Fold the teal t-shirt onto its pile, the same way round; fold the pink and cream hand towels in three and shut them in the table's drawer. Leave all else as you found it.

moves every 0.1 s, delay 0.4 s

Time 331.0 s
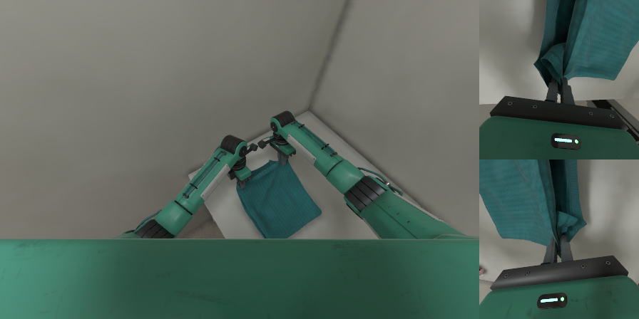C557 R547694372513597480447524581009e585629302 L502694344513597480554476419007e440647278 E500557

hold
hold
hold
hold
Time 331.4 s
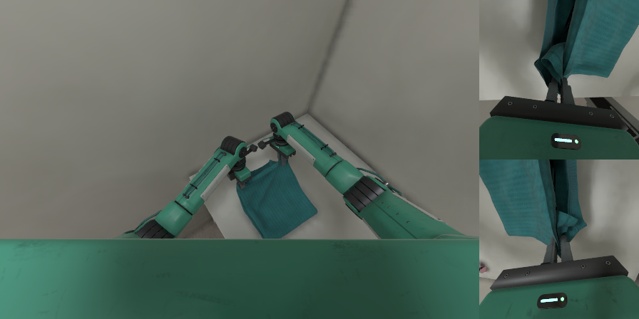C557 R547695372513597480447524581009e584627302 L502695344513597480554476419007e440646278 E500557

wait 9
R500492498505500502500 L501492497504501503500
R500485498510501505500 L503484495509502505500
R501481497511502507500 L503481494511502506500
R502480496511502507500 L503480494511502507500
R502479497511502507500 L502479496511502507500
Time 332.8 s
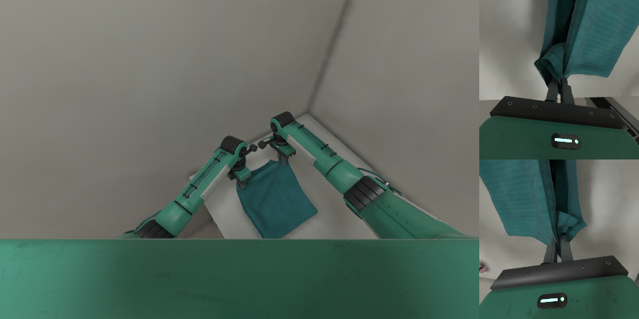C557 R547695372513597480447524581009e584627302 L502695344513597480554476419007e440646278 E500557

R501479497511502507500 L501479498511502507500
R501478497511502507500 L500478499511502507500
R502477495511501507500 L500476499511502507500
R503475495511502507500 L500475499511502507500
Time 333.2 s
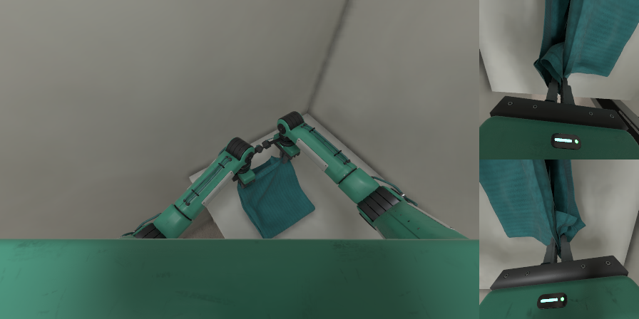C557 R547688371504600495447506585008e594630294 L503688342504600495553494415007e439647276 E500557

R503474495511502506500 L500475500511502507500
R503474495511502506500 L499474501511502507500
R503474494511502507500 L499474502511502506500
R504472494510505506500 L499472503510505505500
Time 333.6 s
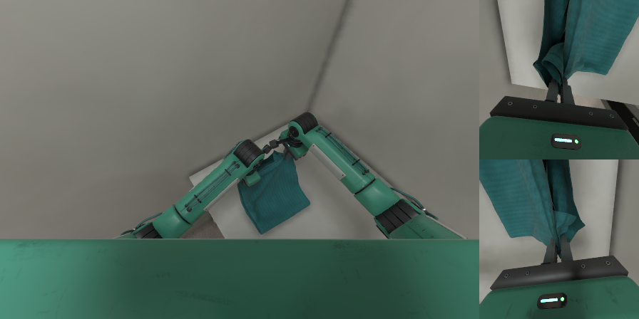C557 R548678370494599512450486585008e604631285 L504678342494599512550513414007e438646277 E500557

R506469493509508504500 L500470504510508504500
R506468491509509503500 L500468505509510503500
R507467490509510503500e507502485 L500467507508510503500
R507466490509510503500 L501466508508509503500
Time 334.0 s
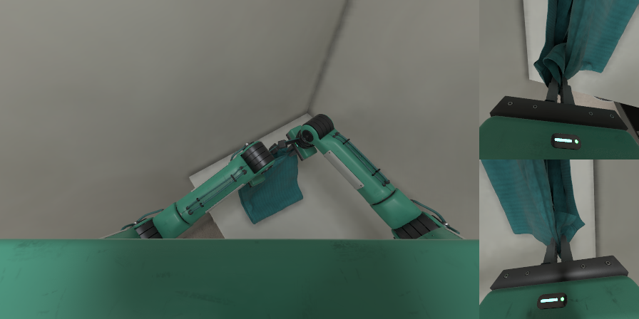C557 R550667368485595529455468583008e612631277 L504667343485595528545532417007e437645280 E500557

R508466490509510503500 L501466509509509503500
R508467491509510503500 L501467510509510504500
R507471491508510503500 L502470510509510503500
R507473491507511502500 L503473510508511502500
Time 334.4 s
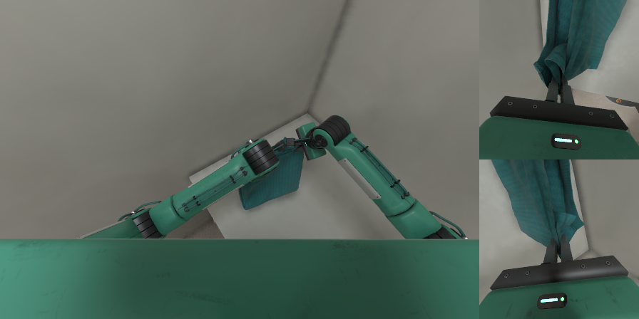C557 R553654365485589544468454583008e617631270 L504654345485589543532545417007e434642287 E500557

R507475491506512500500 L503475511506513501500
R506476492505513500500e492506500 L504476513506514500500
R505477492505514500500 L505478515505513499500
R506479492506514500500 L506479516505513500500
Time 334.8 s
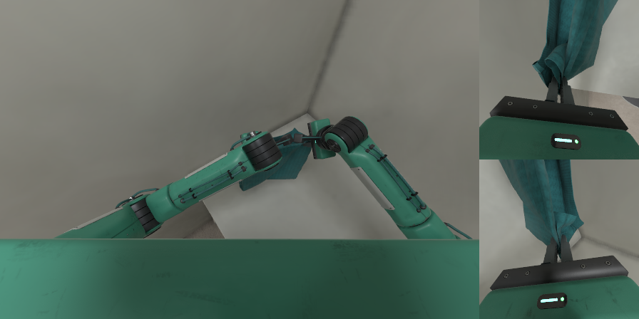C557 R557640361488581557482442580008e620631264 L505640350488582556517557420006e432637295 E500557

R506480492506513500500 L507480517506514500500
R506481492505513500500 L507481518506514500500
R505483492505513499500 L506483517505512500500
R502490495503508499500 L503490510503507499500
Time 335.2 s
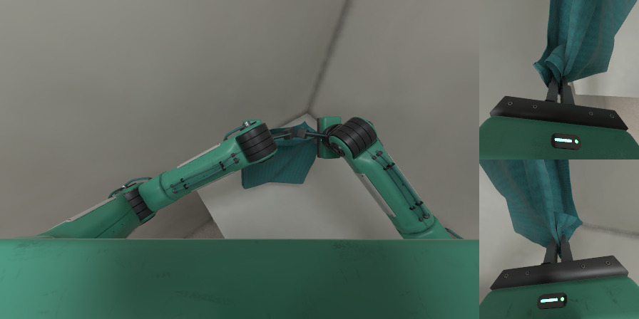C557 R560630357499576564498436576008e618632264 L508630356499577564502564423006e429632302 E500557

L500496503
L499499499501501500500
L500499498
hold
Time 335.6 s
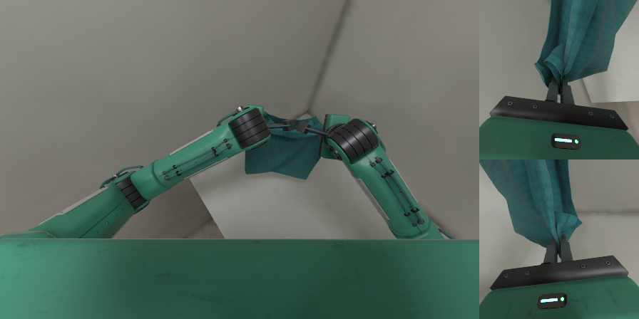C557 R563623355511572569511430571008e614634265 L511623363511572568488569429006e425627307 E500557

hold
hold
hold
hold
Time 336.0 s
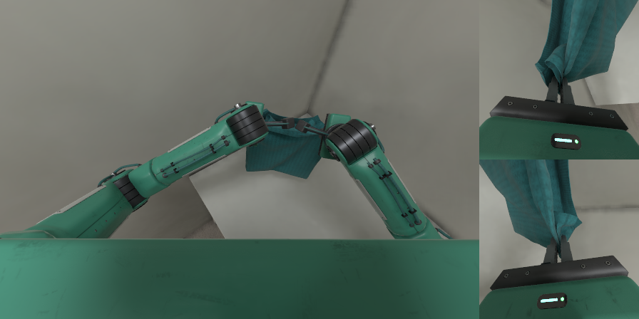C557 R564621354514570569513429569008e614635265 L512621365515571569485571431006e424626307 E500557

hold
hold
hold
hold
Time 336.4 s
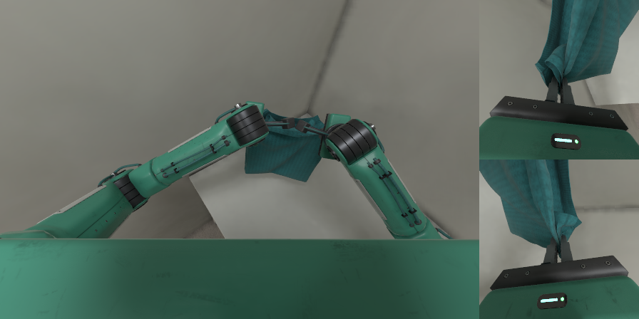C557 R564621354514571569513429569008e614635265 L512621365514571569486571431006e424626307 E500557

hold
hold
hold
hold
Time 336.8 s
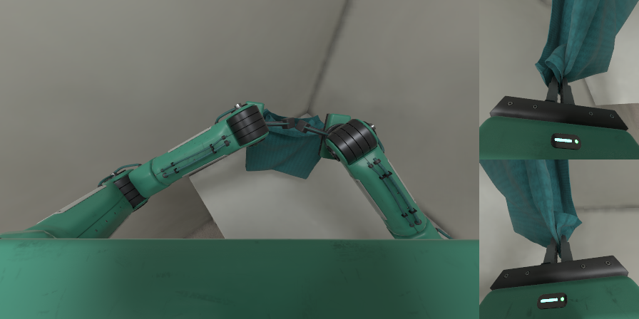C557 R564621354514571569513429569008e614635265 L512621365514571569486571431006e424626307 E500557

hold
hold
hold
hold
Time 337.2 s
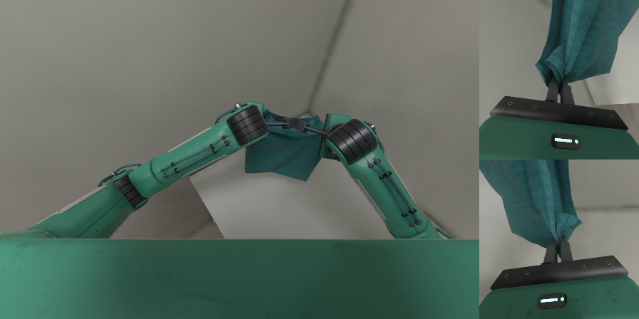C557 R564621354514571569513429569008e614635265 L512621365514571569486571431006e424626307 E500557

hold
B500500496
B500500491
R500498498501501501500 B500499485
B501498479
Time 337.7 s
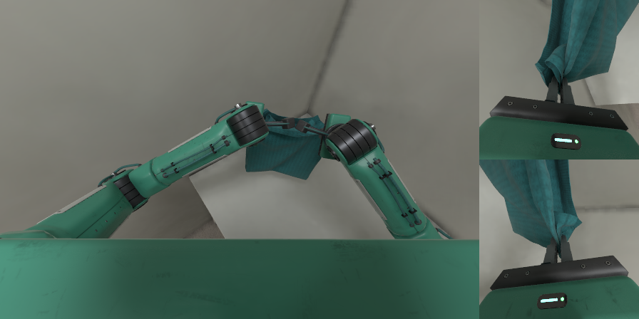C557 R564621354514571569513429569008e614635265 L512621365514571569486571431006e424626307 E500557

R500499498500500500500 B501498473
B500498467
B500498462
B501498457
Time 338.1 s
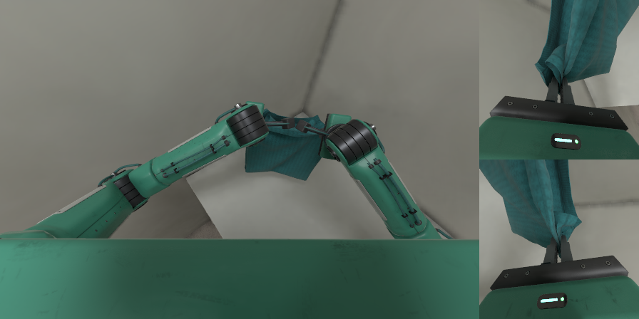C557 R564621354514570570514429569008e614635266 L512621365515571569486571431006e424626307 E500557

B501497452
B501497447
B501497443
B501496439
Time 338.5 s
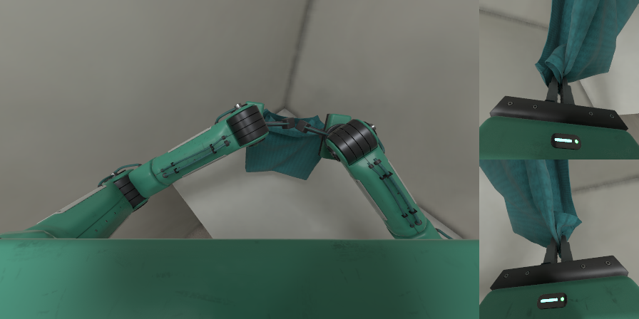C557 R564621354514571569514429569008e613635267 L512621365514571569486571431006e423626306 E500557

B501496435
B501496431
B501496428
B501495424
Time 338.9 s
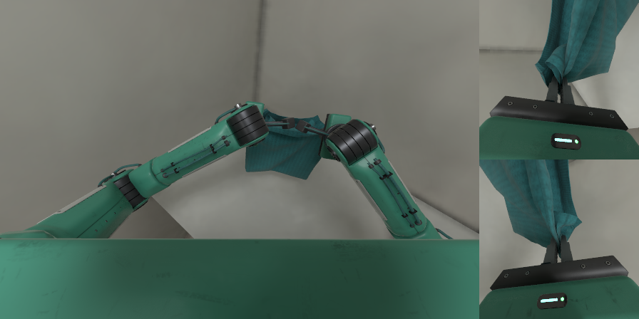C557 R564621354514571569514429569008e613635267 L512621365514571569486571431006e422626305 E500557

B501495423
B501495419
B501496418
B501495417
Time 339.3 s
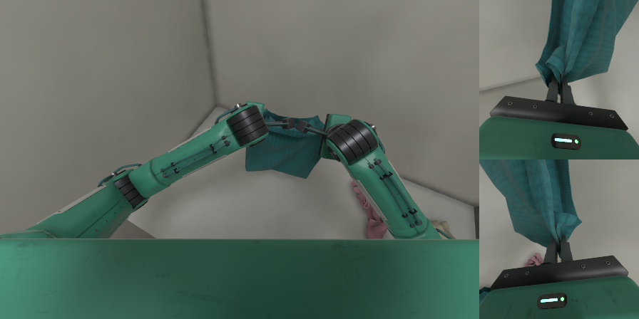C557 R564621354514571570514429569008e612635268 L512621365514571569486571431006e422626305 E500557

B501495416
B501495414
B501495415
B501495414
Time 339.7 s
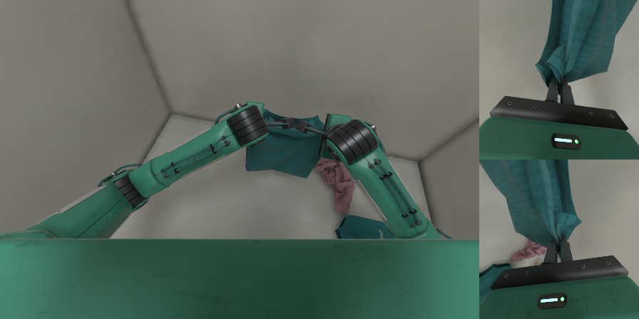C557 R564621354514571569514429569008e614635265 L512621365514571569486571431006e424626307 E500557

B501495415
B501495417
B501495418
B501495420
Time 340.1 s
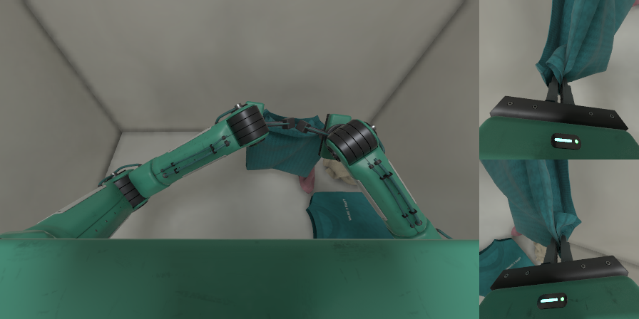C557 R564621354514570570514429569008e612635268 L512621365514571569486571431006e421626305 E500557

B501495421
B501496424
B501496428
B501496430
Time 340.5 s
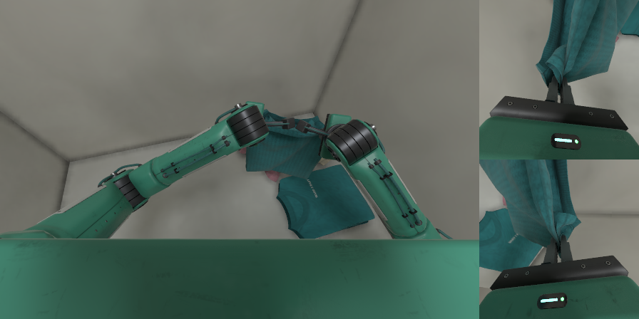C557 R564621354514570570514429569008e612635268 L512621365514571569486571431006e421626305 E500557

B501496435
B501496438
B501497443
B500497446
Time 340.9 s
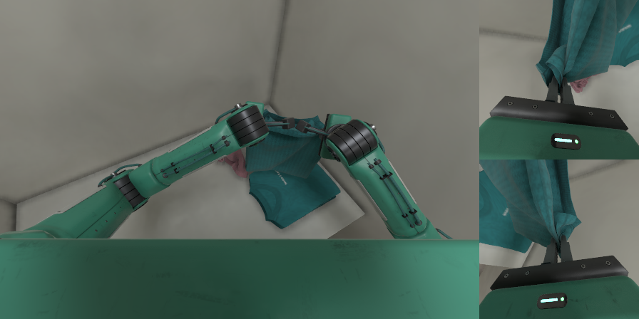C557 R564621354514570570514429569008e614635265 L512621365514571569486571431006e424626307 E500557

B500497451
B501497456
B501498462
B501498468
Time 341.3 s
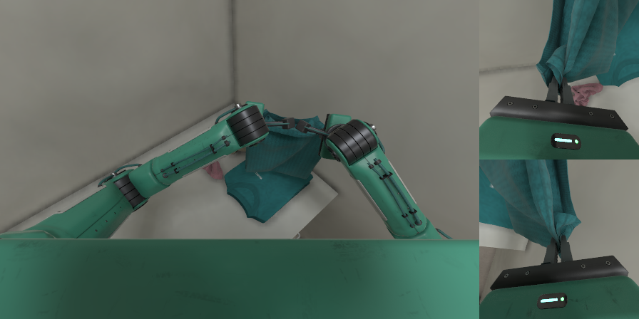C557 R563621354514570570514429569008e612635267 L512621365514571569486571431006e422626306 E500557

B500499472
B500499478
B500499484
B500499490
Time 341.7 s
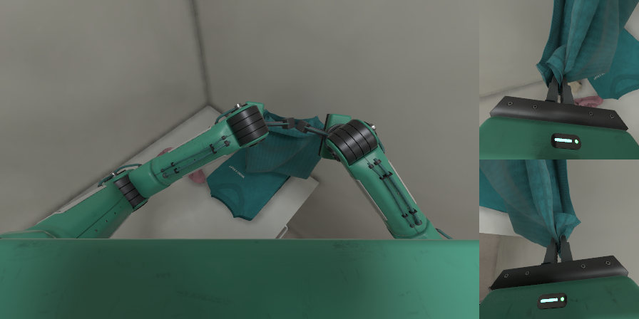C557 R563621354514570570514429569008e613635266 L512621365514571569486571431006e423626306 E500557

hold
hold
hold
hold
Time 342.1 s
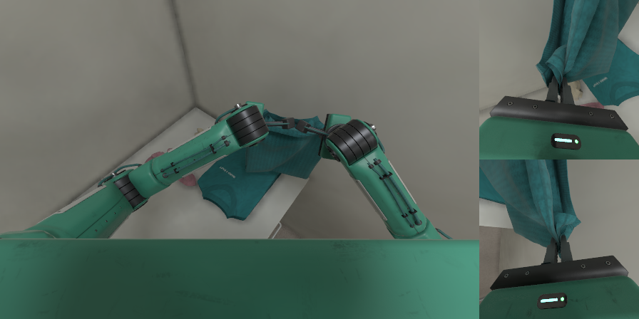C557 R563621354514570570514429569008e613635265 L512621365514571569486571431006e424626307 E500557

hold
hold
hold
hold
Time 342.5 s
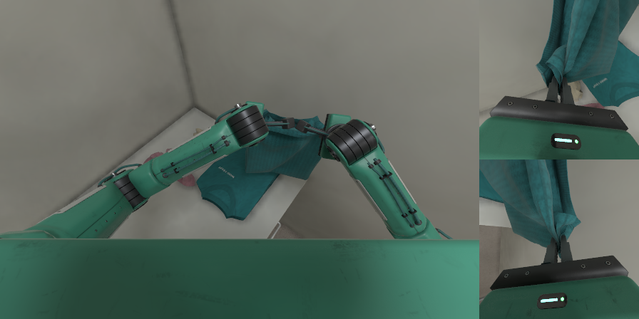C557 R564621354514570570514429569008e614635265 L512621365514571569486571431006e424626307 E500557

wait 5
R492500506500504500500 L494500514500504500500
R485502512500509500500 L489502529500508500500
R482503516500510500500 L486504536500510500500
R482503516500510500500 L486503535500510500500
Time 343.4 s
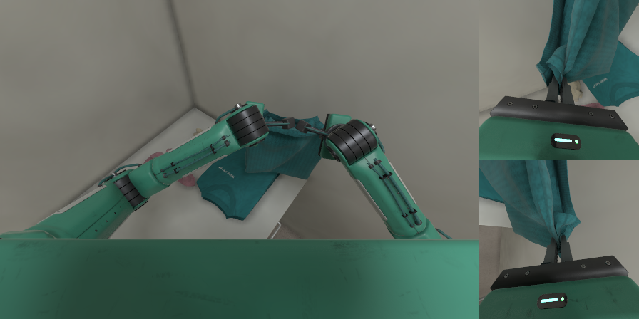C557 R564621354514570570514429569008e614635265 L512621365514571569486571431006e424626307 E500557

R485502514500510500500 L489503531500510500500
R488503512501510500500 L492503528501510500500
R489503511501510500500 L494503527501510500500
R489504511500510500500 L494503526501509500500
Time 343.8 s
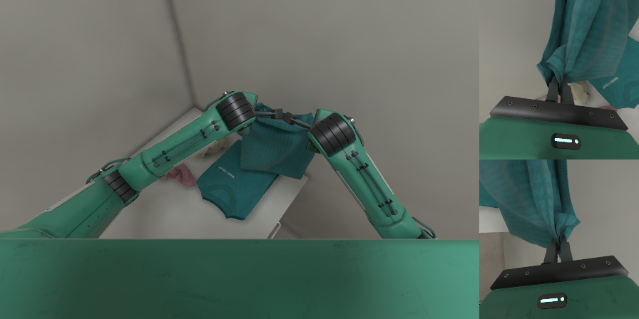C557 R558623360522571567522429567008e606637272 L508623377522571567478570433006e418623309 E500557

R489504512500508500500 L494503525501508499500
R490504513501506500500 L494505524501506499500
R492505513502505500500 L495505523501505500500
R492505512502504500500 L497504521502504500500
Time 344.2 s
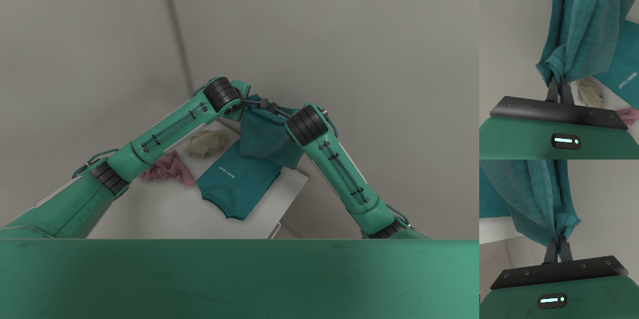C557 R553624366532570563531429563008e595638280 L505625390531571563468571437006e412618312 E500557

R493505512502504499500 L498505520502504499500
R494505512501505499500 L498506519502505499500
R495506512501505499500 L498506519501505499500
R495506512502505500500 L499506518501504500500
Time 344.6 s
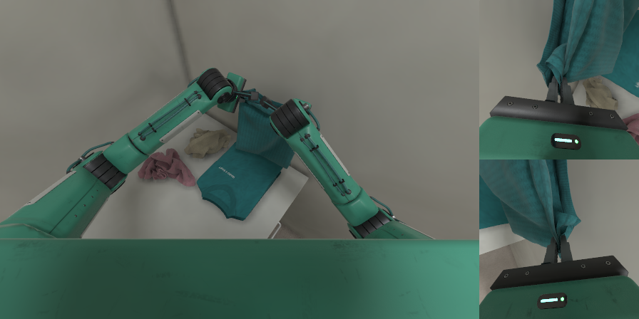C557 R549627372538570561537428559008e588638284 L503627401538570561463571441006e411615314 E500557

R496506512502505500500 L500506516502504500500
R498506510501504499500 L501506514502504499500
R499503506 L501503508501503499500
R500500501501501500500
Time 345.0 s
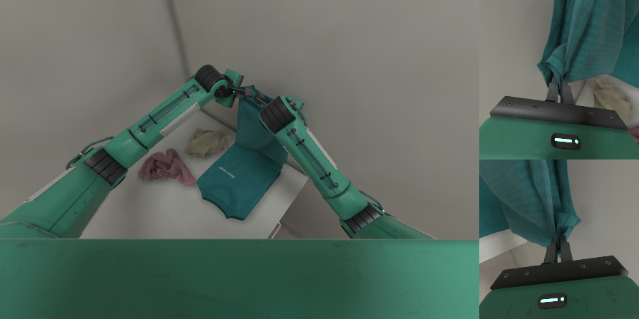C557 R547630378543568559540427555008e582638288 L503630410543568559460573444006e412613316 E500557

hold
hold
hold
R500499499
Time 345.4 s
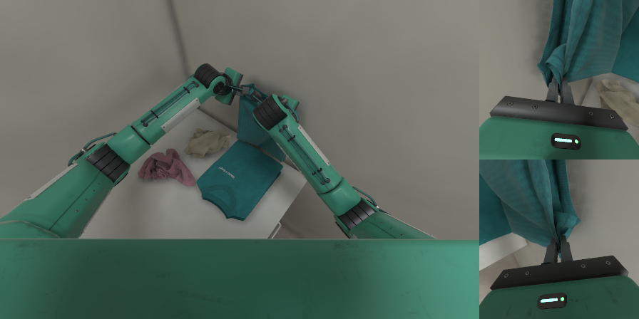C557 R546633382546567558541426553008e579637290 L503633416546567558458574447006e413611317 E500557

L501499499
L501499498
hold
hold
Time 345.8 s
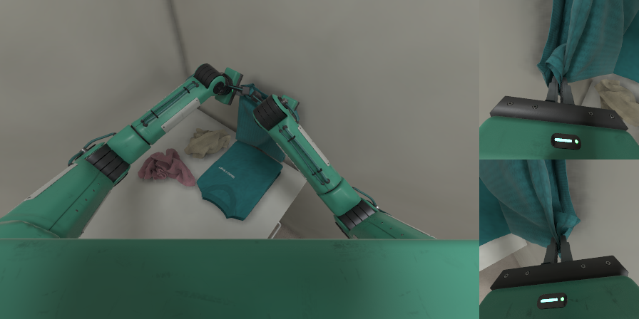C557 R546633382546567558542425552008e579637290 L503633416546567558458574447006e413611318 E500557

hold
hold
hold
hold
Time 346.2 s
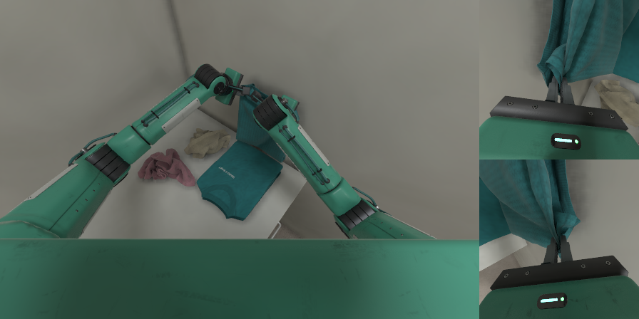C557 R546633382546567558542426552008e579637290 L503633415546567558459574447006e413611317 E500557

hold
hold
hold
hold
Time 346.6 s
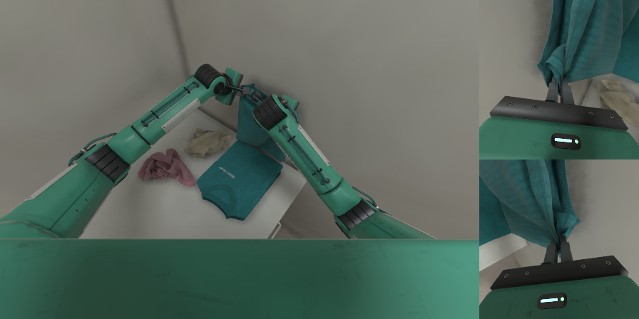C557 R546633382546567558542426552008e579637290 L503633415546567558459574447006e413611317 E500557

hold
hold
hold
hold
hold
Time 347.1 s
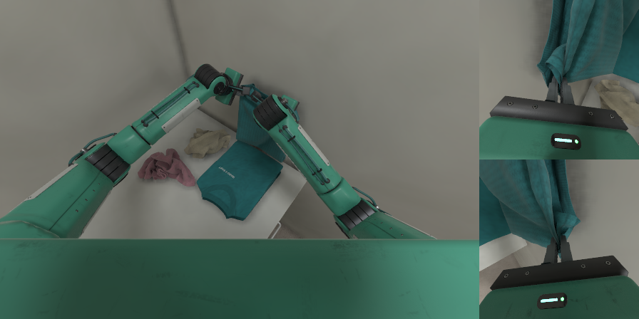C557 R546633382546567558542426552008e579637290 L503633415546567558459574447006e413611317 E500557

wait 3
R503503502 L503503502
R506507506 L506507505
R507511505 L506510505
R505512503 L504512503
R501514499 L502514499
R499516496 L499515497
R497517494 L497516495
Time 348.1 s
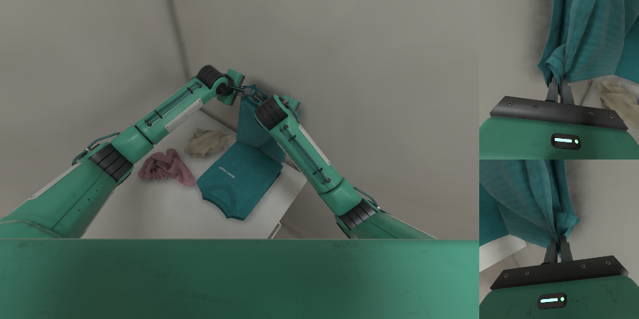C557 R547635384547567558542426552008e580637290 L505635417546567558459574447006e415611318 E500557

R496517494 L496517493
R495517492500500501500 L495518492500500501500
R494516490499500501500 L494516490
R492514487 L491514486499500501500
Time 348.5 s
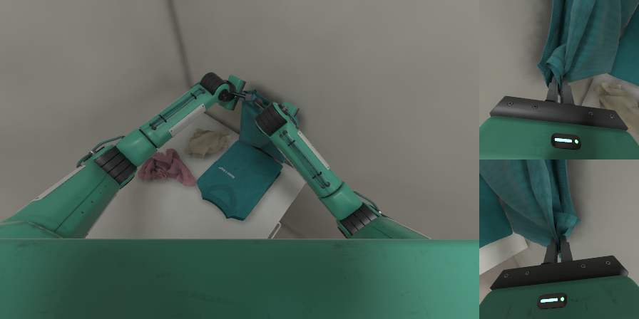C557 R548642384547567558542425552008e580639287 L506642417546567558459574448006e417613317 E500557

R489514484 L489514483
R487513481499500501500 L487513482
R487513480 L487514481499500501500
R487514481499501501500 L486514481
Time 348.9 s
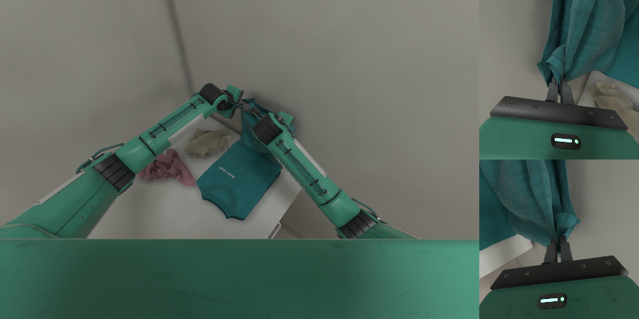C557 R545650381546568558542426553008e580641283 L503650414546568558458574447006e415617314 E500557

R486515481 L487514481
R486516481499500501500 L486516481499501501500
R487516481499500502500 L487516481
R486517480498500502500 L486517480498500501500
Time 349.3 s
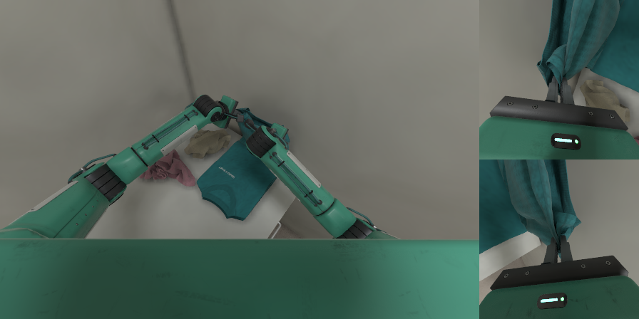C557 R540656373545569557543427554008e578644278 L498656407545569557457572446006e409620309 E500557

R486518480 L486517480498500502500
R486518480499500501500 L485518480
R485518479499500502500 L486518480499500501500
R485518479498501502500 L485519479499500501500e490507483
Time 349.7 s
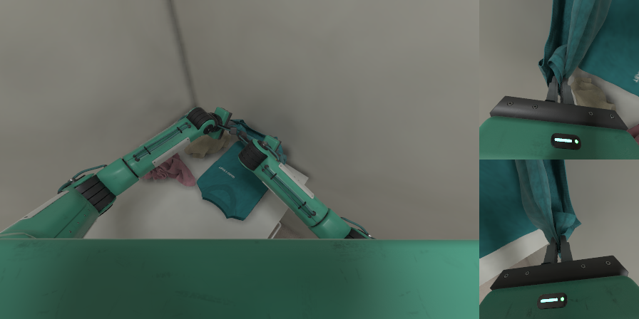C557 R534664366544571556544429555008e575647272 L492664399545570556456571445006e403623302 E500557

R486519479 L485518479499500502500e490507484
R486518480499500501500 L486518480498500502500e489505485
R486518480498500502500 L486518480e489503486
R486518480 L486518480498500501500
